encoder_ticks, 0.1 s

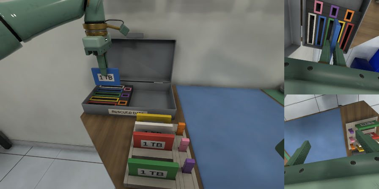R joints 156 41 -68 119 -95 144 -143, 377 -165 231, 0 0 -100, 0 100 0, 110. L joints 141 21 -93 55 -124 134 -103, 707 185 143, 0 -1 -100, -100 -1 0, 9. Torso joints 38. Base. Head 6 34. Camera 317 9 317, 82 8 -56, 10 -100 0
3825,2515,1276,3405,963,3691,424,110,3650,2285,988,2676,637,3567,878,9,38,0,0,2048,2113,2439

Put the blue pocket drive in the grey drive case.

3825,2515,1276,3405,963,3691,425,110,3629,2255,971,2587,637,3540,830,0,38,0,0,2048,2114,2439
